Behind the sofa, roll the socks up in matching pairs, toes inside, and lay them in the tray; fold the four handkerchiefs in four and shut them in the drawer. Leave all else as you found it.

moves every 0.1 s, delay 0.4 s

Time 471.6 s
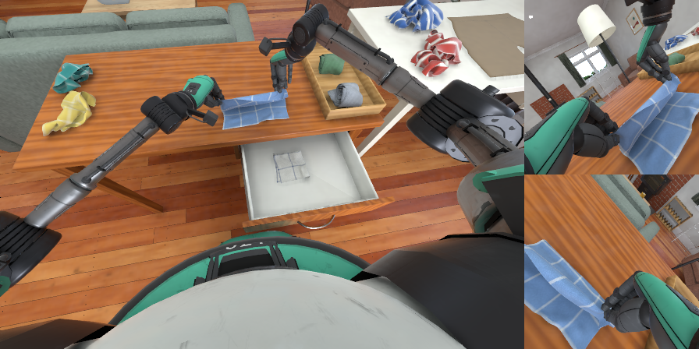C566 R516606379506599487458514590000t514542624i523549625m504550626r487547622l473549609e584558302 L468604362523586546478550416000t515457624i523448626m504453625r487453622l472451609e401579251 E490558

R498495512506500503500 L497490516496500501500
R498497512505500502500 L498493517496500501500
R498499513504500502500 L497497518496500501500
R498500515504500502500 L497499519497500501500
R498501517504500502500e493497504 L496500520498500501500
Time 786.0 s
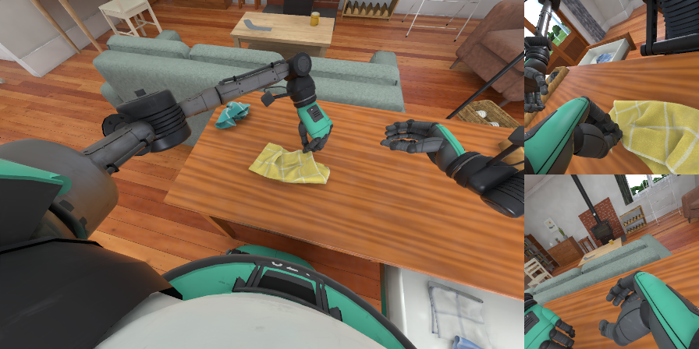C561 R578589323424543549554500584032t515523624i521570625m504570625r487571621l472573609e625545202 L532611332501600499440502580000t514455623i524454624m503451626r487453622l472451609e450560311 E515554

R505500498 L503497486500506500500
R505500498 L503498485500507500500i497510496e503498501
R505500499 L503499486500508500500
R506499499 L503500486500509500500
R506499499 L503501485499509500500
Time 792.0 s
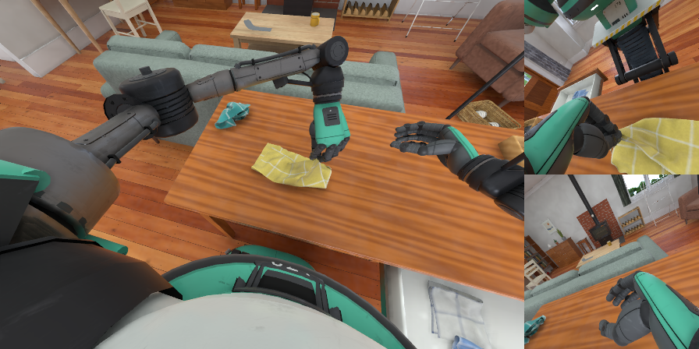C561 R583589322425542550555500583032t515523624i521570625m504570625r487571621l472573609e625543199 L532598318501600498482502598000t513455623i522453624m503450626r487453622l472451609e455552314 E515554

R496499499500502500500 L489474505499484499500e476491501
R495499499500502500500 L489474506498484499500e478489501
R495499499 L490475507498484499500
R496499498500502500500 L490476508499484499500
R495498498500502500500 L491476508499484500500
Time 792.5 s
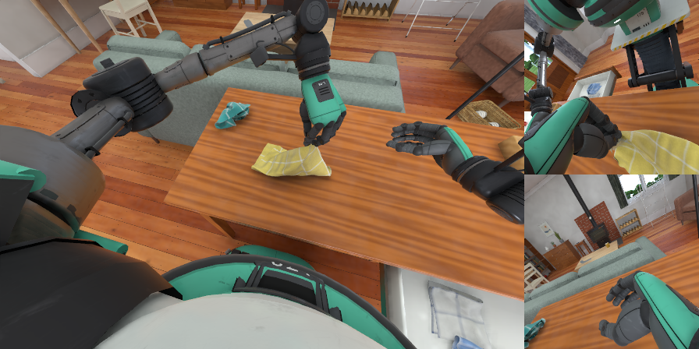C561 R581588322426542553558500581032t515523624i521570625m504570625r487571621l472573609e623548198 L526584319502600496460504592000t513455623i522453624m503451626r487453622l472451609e443549315 E515554

R495498498500502500500 L492477507499484500500
R495498499500502500500 L493478507499484499500
R495499499500502500500 L493479507499485499500
R495499499500502500500 L495479506499485499500
R495499499500502500500 L496480506499484498500
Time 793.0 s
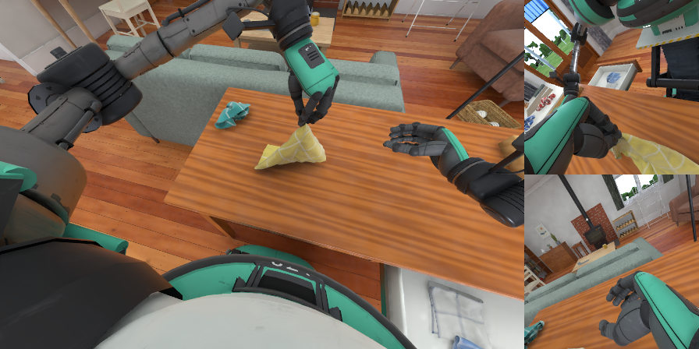C561 R579588321428542555561500579032t515523624i521570625m504570625r487571621l472573609e622552196 L521572322505600495438507578000t513455622i522453625m503451626r487453622l472451609e432544314 E515554

R495498499500502500500 L496481506499484497500
R495498499500502500500 L496482506499484497500e484492495
R495499499500502500500 L496482506499484497500e484491495
R495500499500502500500 L496482506499485497500
R494499499500502500500 L497483506499485497500
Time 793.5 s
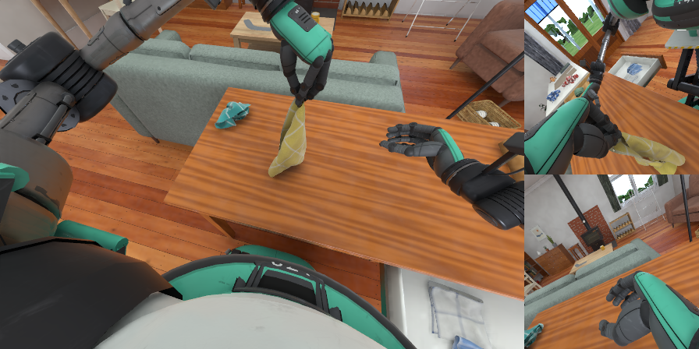C561 R577587321430542558564500577032t515523624i521570625m504570625r487571621l472573609e619557194 L518559326508600495416510554000t513455622i522453625m503451626r487453622l472451609e424540312 E515554

R495499499500502500500 L498483506500484496500
R495499499500502500500 L497484506500484496500
R494498499500502500500 L497484506500484497500
R495498499500502500500 L498485506499485497500
R495499499500502500500 L499486507499485497500
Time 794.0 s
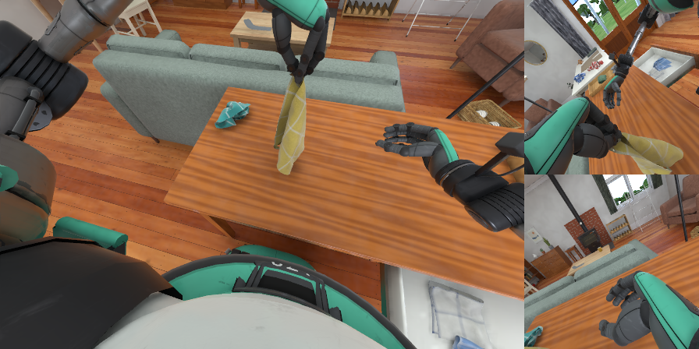C561 R574587320433542561567500574032t515523624i521570625m504570625r487571621l472573609e617562193 L516550330515599497405515528000t513454622i522453625m503451626r487453622l472451609e416537310 E515554

R495500499500502500500 L500486507500484497500
R494499500500502500500 L500486507500484497500
R494499500500503500500 L500487506500484497500e494490496
R495499500 L500489506500486497500e494491496
R497499499 L500493504500491498500
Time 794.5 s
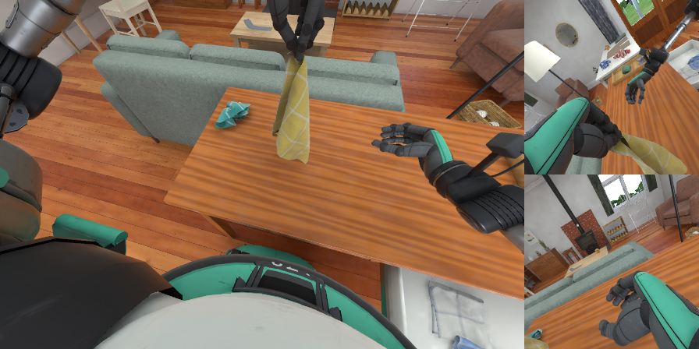C561 R572586320435542563570500572032t515523624i521570625m504570625r487571621l472573609e614567192 L515542333521598501402521502000t513454622i522453625m503451626r487453622l472451609e411534307 E515554

hold
R500500500
hold
hold
hold
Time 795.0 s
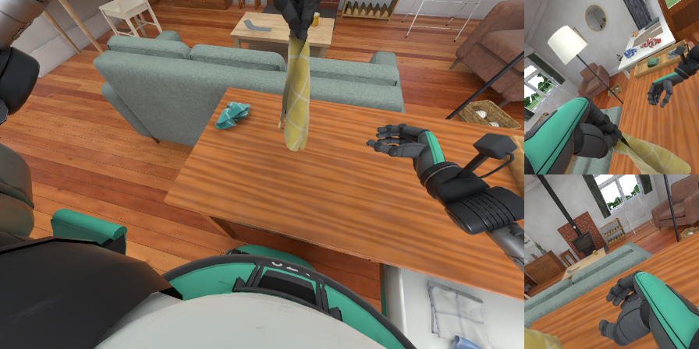C561 R569586320437542565572500569032t515523624i521570625m504570625r487571621l472573609e611571192 L516536337525597507407526475000t513454622i522453625m503451626r487453622l472451609e408530305 E515554

hold
hold
hold
hold
hold
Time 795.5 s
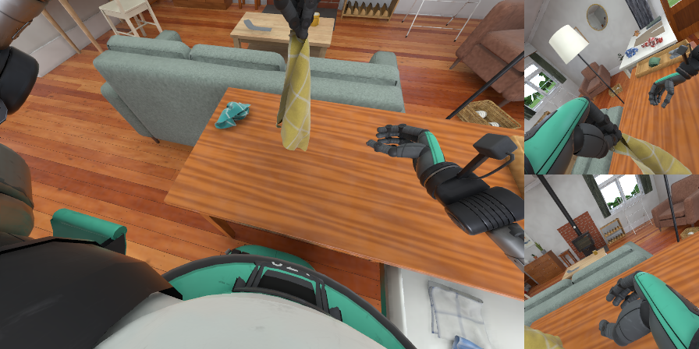C561 R569586320437542565572500569032t515523624i521570625m504570625r487571621l472573609e611571192 L516536337525597507407526475000t513454622i522453625m503451626r487453622l472451609e408530305 E515554

hold
hold
hold
hold
hold
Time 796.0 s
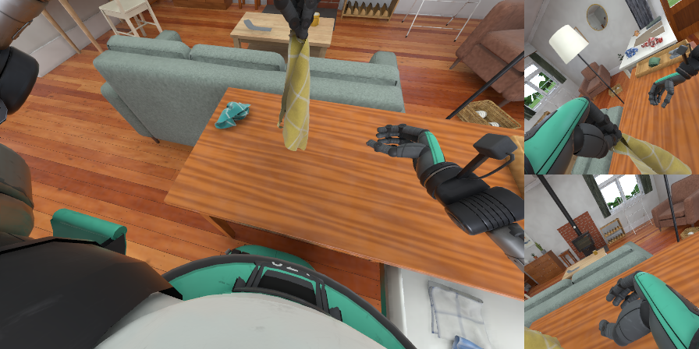C561 R569586320437542565572500569032t515523624i521570625m504570625r487571621l472573609e611571192 L516536337525597507407526475000t513454622i522453625m503451626r487453622l472451609e408530305 E515554

hold
hold
hold
hold
hold
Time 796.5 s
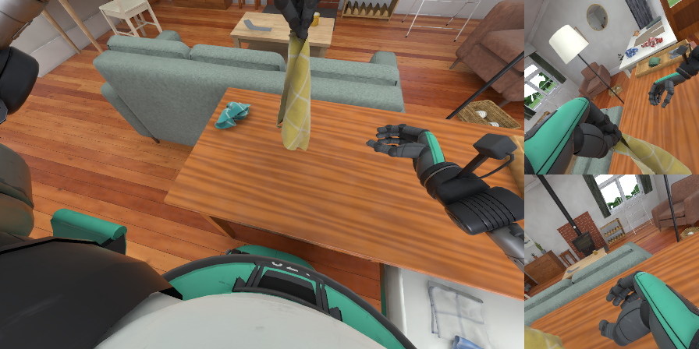C561 R569586320437542565572500569032t515523624i521570625m504570625r487571621l472573609e611571192 L516536337525597507407526475000t513454622i522453625m503451626r487453622l472451609e408530305 E515554

hold
hold
hold
hold
hold
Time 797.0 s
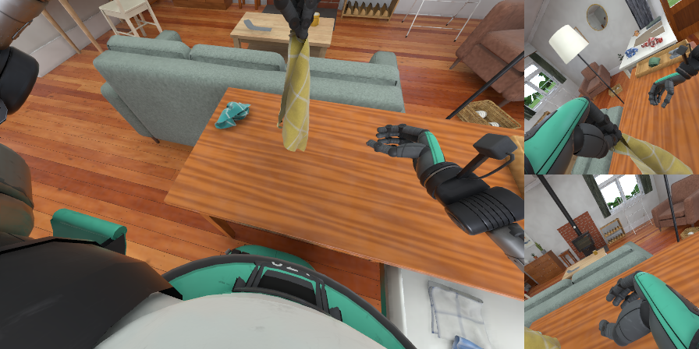C561 R569586320437542565572500569032t515523624i521570625m504570625r487571621l472573609e611571192 L516536337525597507407526475000t513454622i522453625m503451626r487453622l472451609e408530305 E515554

hold
hold
hold
hold
hold
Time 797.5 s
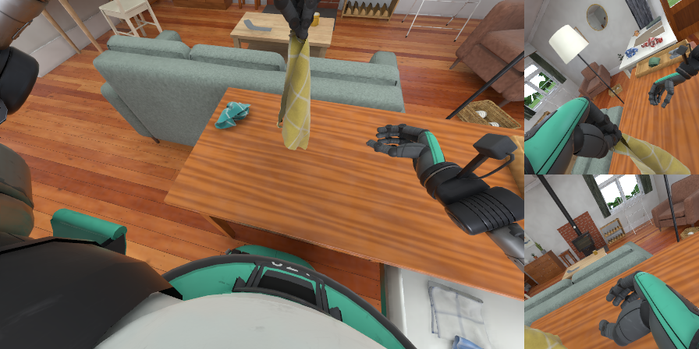C561 R569586320437542565572500569032t515523624i521570625m504570625r487571621l472573609e611571192 L516536337525597507407526475000t513454622i522453625m503451626r487453622l472451609e408530305 E515554

hold
R497501503500501500500 L503500504500494500500
R494501506500502500500 L505500509500488500500
R492501507500502500500e493514509 L506500511500486500500
R492501506500502500500e493512508 L506500511500486500500
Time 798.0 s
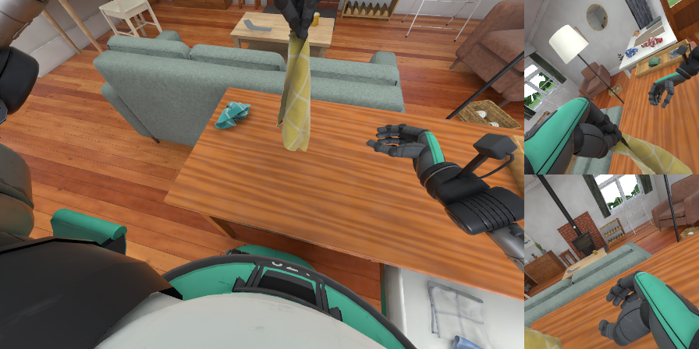C561 R569586320437542565572500569032t515523624i521570625m504570625r487571621l472573609e611571192 L516536337525597507407526475000t513454622i522453625m503451626r487453622l472451609e408530305 E515554

R492501506500502500500e492513508 L506500511500486500500
R492501507501502500500e492513509 L506499511500486500500
R492502507500502500500 L506499511500487500500
R492501507500502500500 L506499512501487500500
R492501507500502500500 L506500512501486500500
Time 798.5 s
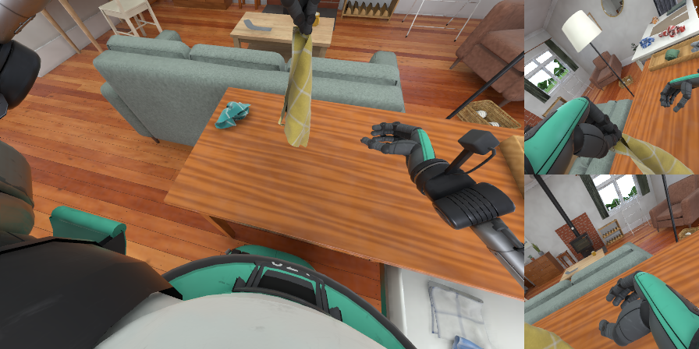C561 R566587323439542567574500567032t515523624i521570625m504570625r487571621l472573609e608577195 L518536341523597511413526458000t513454622i522453625m503451626r487453622l472451609e410528306 E515554

R492501506500502500500 L506500511501486500500
R492501506500502500500 L506500510500486500500
R492500507500502500500 L506499511500486500500
R492500507500502500500 L506500512500486500500e515491505
R492501507500502500500 L506500511500486500500
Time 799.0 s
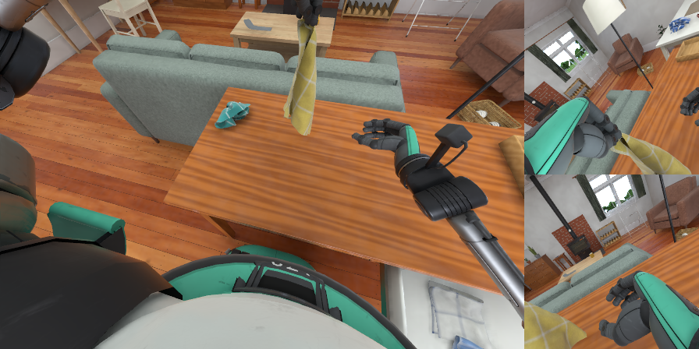C561 R562587327441542569576500564032t515523624i521570625m504570625r487571621l472573609e604583200 L521536348520597516426526438000t513454622i522453625m503451626r487453622l472451609e415526309 E515554

R493501506500503500500 L506499511501486500500
R492501506 L506500511501487501500
R492501507500502500500 L506500511500487501500
R492501507500502500500 L506500511500486500500
R492501507500502500500 L506499511500486500500
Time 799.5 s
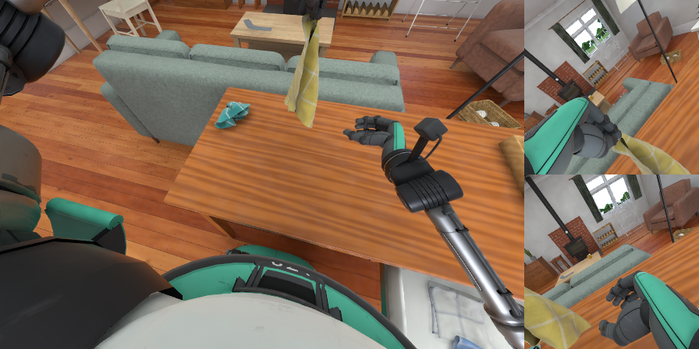C561 R557588330444542571579500562032t515523624i521570625m504570625r487571621l472573609e598589205 L524536354515597520445526421000t513454622i522453625m503451626r487453622l472451609e422522312 E515554

R492501506500502500500 L506499511501487500500
R495500504 L504499507501492500500
hold
hold
hold
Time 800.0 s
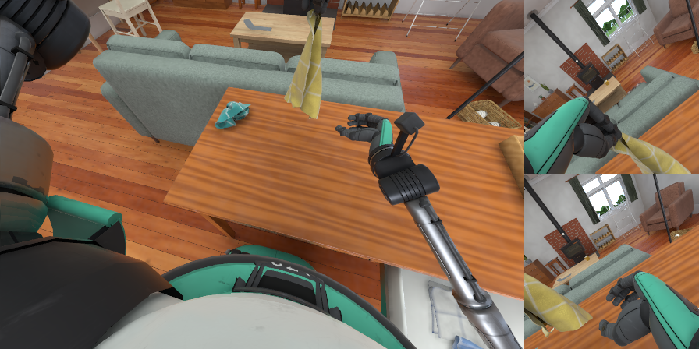C561 R553588334447542574581500558032t515523624i521570625m504570625r487571621l472573609e592594209 L527536360509597523466525410000t513454622i522453625m503451626r487453622l472451609e432520314 E515554

hold
hold
hold
hold
hold
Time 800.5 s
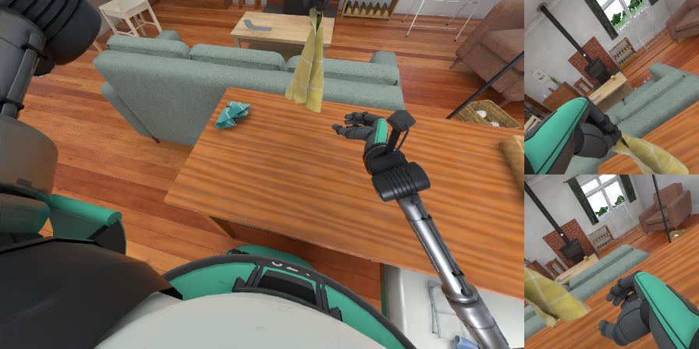C561 R552588335448542574582500557032t515523624i521570625m504570625r487571621l472573609e590595211 L528536362508597525472526408000t513454622i522453625m503451626r487453622l472451609e435519315 E515554

hold
hold
hold
hold
hold
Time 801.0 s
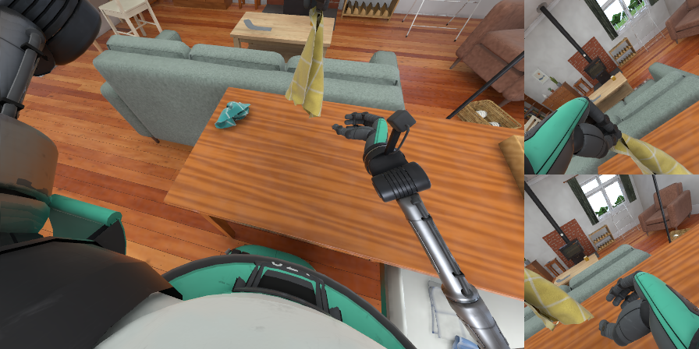C561 R552589335448542574582500558032t515523624i521570625m504570625r487571621l472573609e590595211 L528536362508597525472526408000t513454622i522453625m503451626r487453622l472451609e435519315 E515554

hold
hold
hold
hold
hold
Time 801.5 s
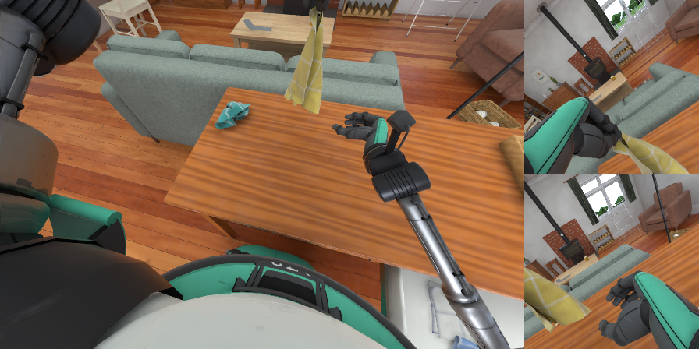C561 R552589335448542574582500558032t515523624i521570625m504570625r487571621l472573609e590595211 L528536362508597525472526408000t513454622i522453625m503451626r487453622l472451609e435519315 E515554

hold
hold
hold
hold
hold
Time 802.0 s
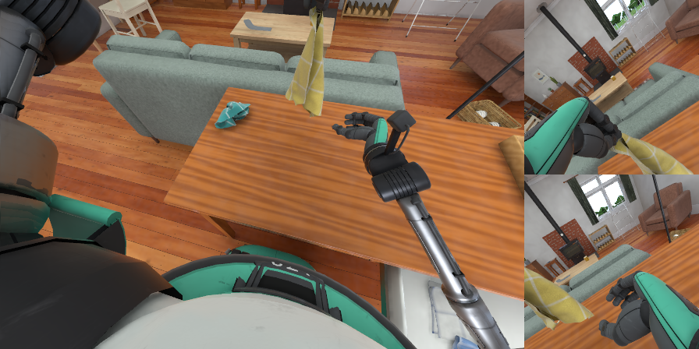C561 R552589335448542574582500558032t515523624i521570625m504570625r487571621l472573609e590595211 L528536362508597525472526408000t513454622i522453625m503451626r487453622l472451609e435519315 E515554

hold
hold
hold
hold
hold
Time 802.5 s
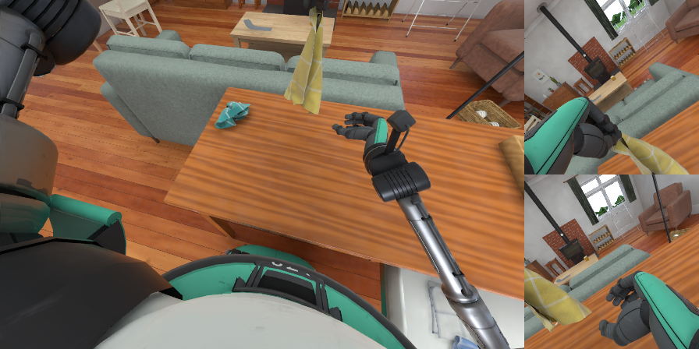C561 R552589335448542574582500558032t515523624i521570625m504570625r487571621l472573609e590595211 L528536362508597525472526408000t513454622i522453625m503451626r487453622l472451609e435519315 E515554

hold
hold
hold
hold
hold
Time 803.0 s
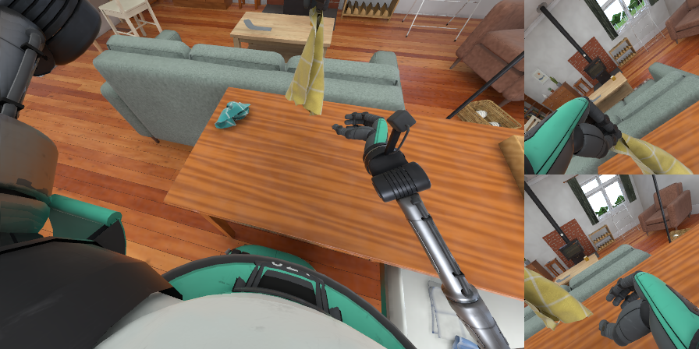C561 R552589335448542574582500558032t515523624i521570625m504570625r487571621l472573609e590595211 L528536362508597525472526408000t513454622i522453625m503451626r487453622l472451609e435519315 E515554

hold
hold
hold
hold
hold
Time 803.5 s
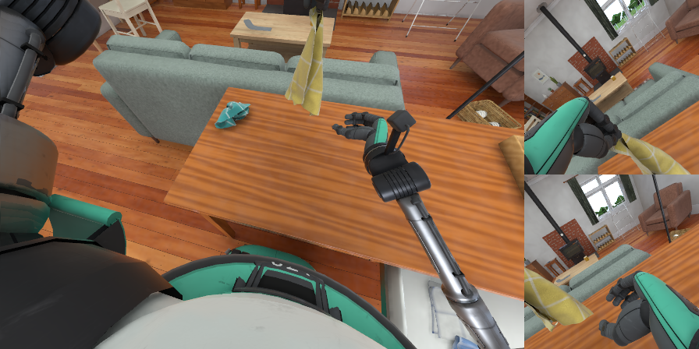C561 R552589335448542574582500558032t515523624i521570625m504570625r487571621l472573609e590595211 L528536362508597525472526408000t513454622i522453625m503451626r487453622l472451609e435519315 E515554

hold
hold
hold
hold
hold
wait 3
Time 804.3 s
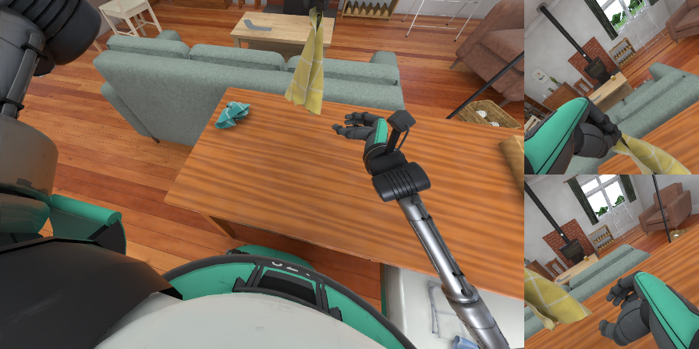C561 R552589335448542574582500558032t515523624i521570625m504570625r487571621l472573609e590595211 L528536362508597525472526408000t513454622i522453625m503451626r487453622l472451609e435519315 E515554

hold
hold
R496496504501496500500t500502500i500498500m500498500r500498500l500498500e509495507
R492492509501491500500t500504500m500499500e515491513
R490491512501489501500t500502500m500498500e516490516
R490491512501489501500t500505499i500498499
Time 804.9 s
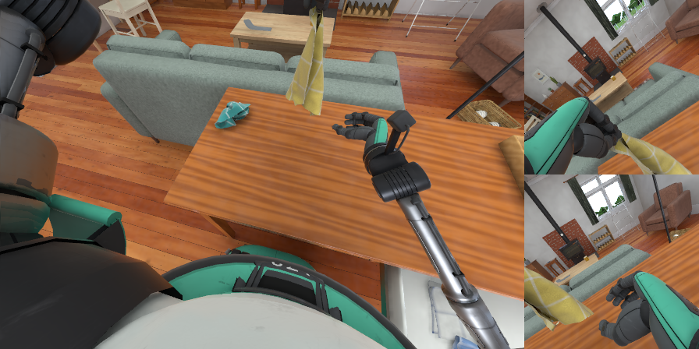C561 R552589335448542574582500558032t515523624i521570625m504570625r487571621l472573609e590595211 L528536362508597525472526408000t513454622i522453625m503451626r487453622l472451609e435519315 E515554

R490493511501489501500t500499500i500499500
R490494511501489501500t500499500
R489495511501489501500
R489496511501490501500
R489498511501492501500
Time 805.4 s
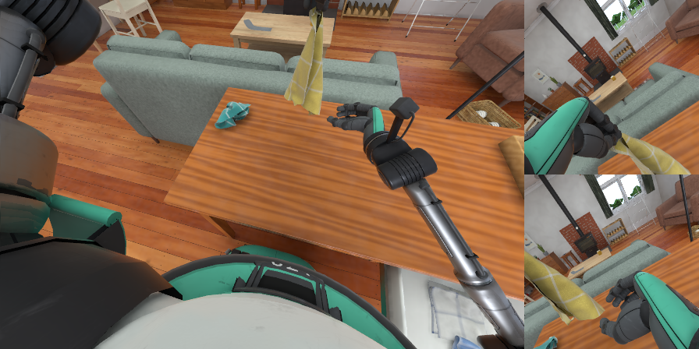C561 R547585340436540565571500570025t515527624i521567625m504568625r487569621l472571609e596592217 L528536362508597525472526408000t513454622i522453625m503451626r487453622l472451609e435519315 E515554

R489500511501494501500
R488501510501495501500
R488501510501497501500
R487502510501497501500
R486504510500497501500
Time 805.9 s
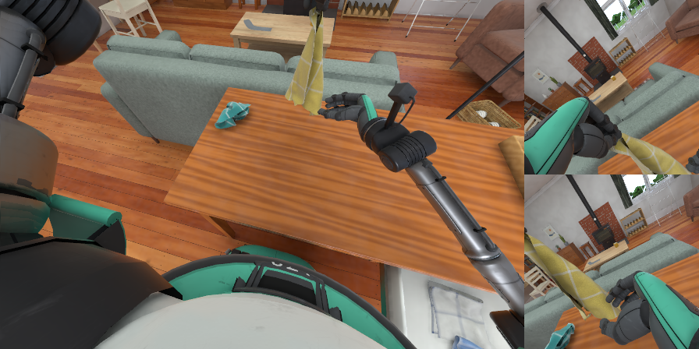C561 R540583346424538554558500582027t515526624i521568625m504568625r487569621l472571609e601587226 L528536362508597525472526408000t513454622i522453625m503451626r487453622l472451609e435519315 E515554

R487505511500498501500
R488505510501498501500
R492503506
hold
hold
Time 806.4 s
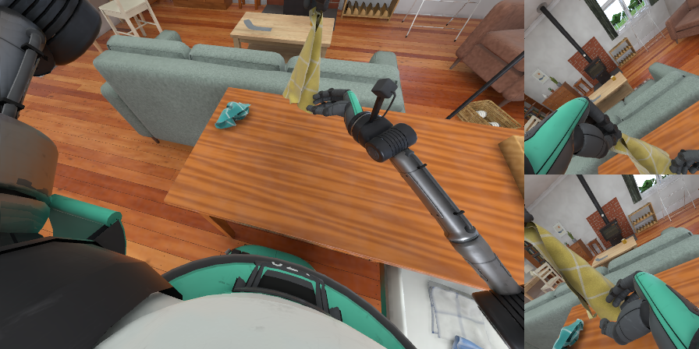C561 R533585351420535549552500585027t515526624i521568625m504568625r487569621l472571609e598587232 L528536362508597525472526408000t513454622i522453625m503451626r487453622l472451609e435519315 E515554

hold
hold
hold
hold
hold
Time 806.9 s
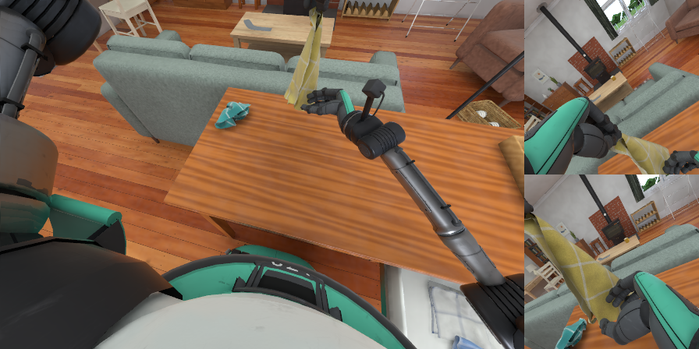C561 R530586353419534548551499586027t515526624i521568625m504568625r487569621l472571609e596588235 L528536362508597525472526408000t513454622i522453625m503451626r487453622l472451609e435519315 E515554

hold
hold
hold
hold
hold
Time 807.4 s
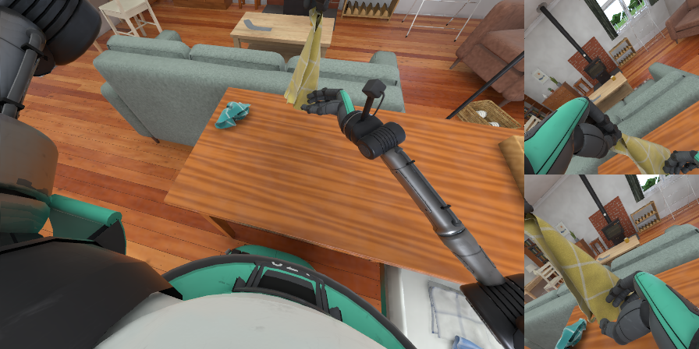C561 R530586353419534548551499586027t515526624i521568625m504568625r487569621l472571609e596588235 L528536362508597525472526408000t513454622i522453625m503451626r487453622l472451609e435519315 E515554

hold
R496498499498503498500
R493497498496505496500e491505505
R492496498496506494500e489505507
R492495499496507494500e488505508
R492495498495507494500e486505509
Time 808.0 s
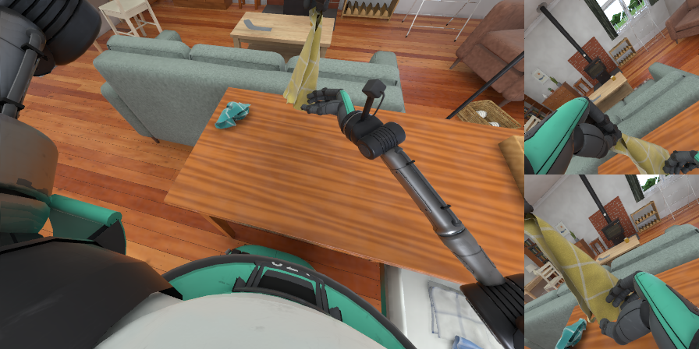C561 R530586353420535548552500586027t515526624i521568625m504568625r487569621l472571609e596588235 L528536362508597525472526408000t513454622i522453625m503451626r487453622l472451609e435519315 E515554

R492496498495507495500e486504509
R492496498496506495500
R492496499496506494500
R492496499496507494500
R492496499496506495500
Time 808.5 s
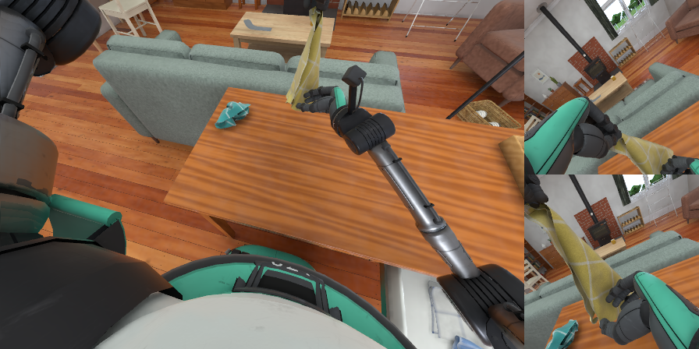C561 R527584352430547554562501579027t515526624i521568625m504568625r487569621l472571609e590591238 L528536362508597525472526408000t513454622i522453625m503451626r487453622l472451609e435519315 E515554

R495497499497504497500
hold
hold
hold
hold
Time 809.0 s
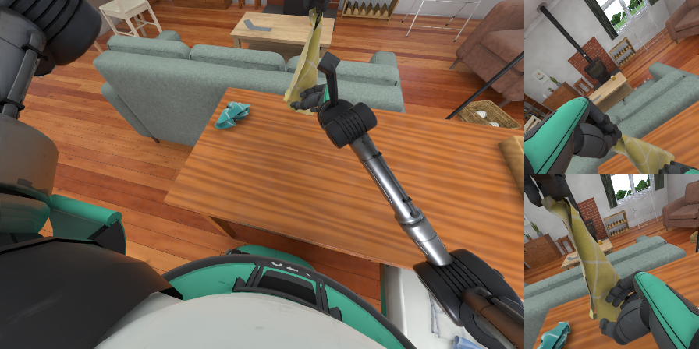C561 R523583352441557558570500571027t515526624i521568625m504568625r487569621l472571609e582593244 L528536362508597525472526408000t513454622i522453625m503451626r487453622l472451609e435519315 E515554

hold
hold
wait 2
R505499491503503502500 L501500499500498500500
R509499483505506503500 L502500499500497500500
R511498480506508504500 L503499499500497500500
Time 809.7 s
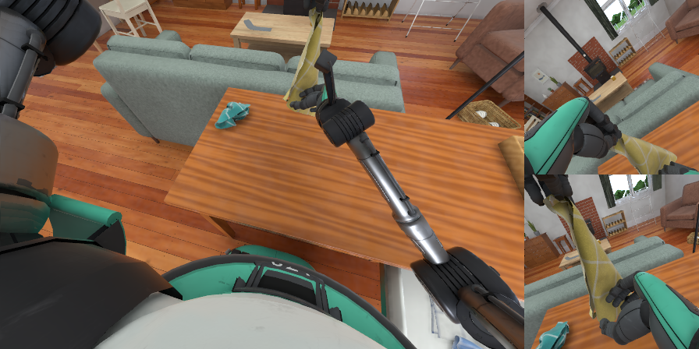C561 R523583352442557558571500571027t515526624i521568625m504568625r487569621l472571609e581593245 L528536362508597525472526408000t513454622i522453625m503451626r487453622l472451609e435519315 E515554

R510497482506508505500 L503499499500497501500
R510497485506509505500 L503499499500495501500
R510497488506509504500e497506482 L503500499500494500500
R510497490507509504500e497506484 L503500500501493500500
R510497491507510504500e494506484 L504499500501492500500
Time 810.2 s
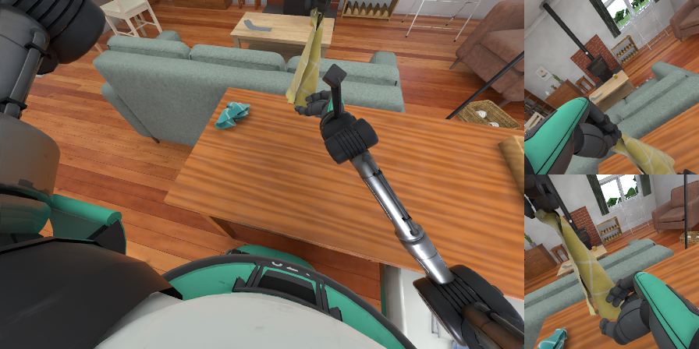C561 R527582346445550566577499564027t515526624i521568625m504568625r487569621l472571609e582595238 L529536362507597525476526407000t513454622i522453625m503451626r487453622l472451609e437519315 E515554

R509497491507510504500 L504499500501492500500
R509495491508510504500 L504499501502493500500
R509496492508510503500 L505500501502493500500
R509496494507510503500 L505500502501493500500
R508496495507509504500 L506500502501493500500
